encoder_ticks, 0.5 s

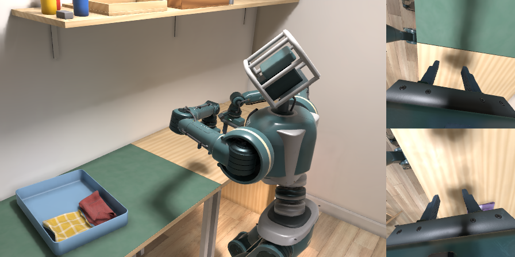R joints 108 73 -119 117 -95 74 -41, 404 -338 914, 9 -1 -100, 99 -9 9, 54. L joints 92 -12 -100 72 91 -80 -11, 422 -146 915, 7 0 -100, 99 -8 7, 54. Torso joints 387. Base. Camera -402 1172 1723, 51 -75 -41, -81 -59 6
3276,2877,699,3377,973,2888,1580,54,3096,1914,909,2863,3085,1137,1920,54,387,0,0,2048

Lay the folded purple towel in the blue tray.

3276,2877,699,3377,973,2888,1580,54,3096,1915,909,2862,3085,1137,1920,54,387,-20,-59,2049
